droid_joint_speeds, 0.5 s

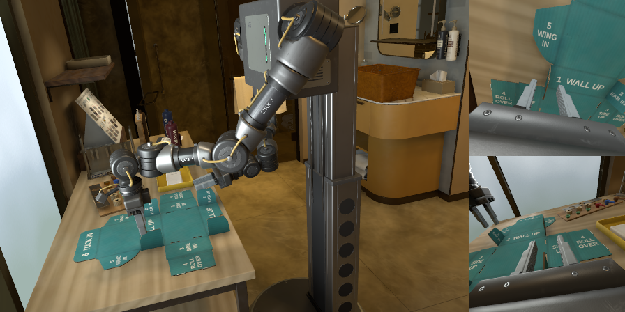R joints -11 15 -69 90 70 0 14, 361 -132 85, 98 -2 -18, -2 -100 0, 40. L joints 32 -11 -19 61 29 -99 -9, 568 97 90, -7 -3 -100, -2 -100 3, 40. Torso joints 918. Base. Camera 501 1094 641, -22 -91 -35, -96 26 -9

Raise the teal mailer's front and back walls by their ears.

[-0.18, -0.27, 0.32, -0.47, -0.06, 0.78, 0.22, 0.64, 0.24, -0.08, 0.22, -0.50, -0.11, -0.03, -0.01, 0.64, 0.000, 0.000, 0.000, 0.000]
